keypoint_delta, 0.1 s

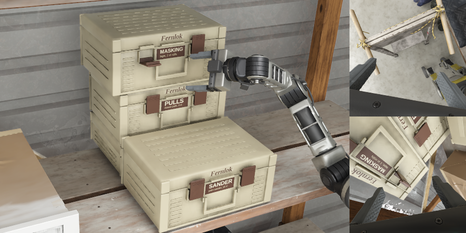R 83 618 1526, -81 31 51, -9 78 -62, 86. L 483 717 945, -28 96 -7, 19 13 97, 110. Camera 2155, 2 45 89, 100 -5 0

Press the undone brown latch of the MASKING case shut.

R462509519505470500488475510 L500500500
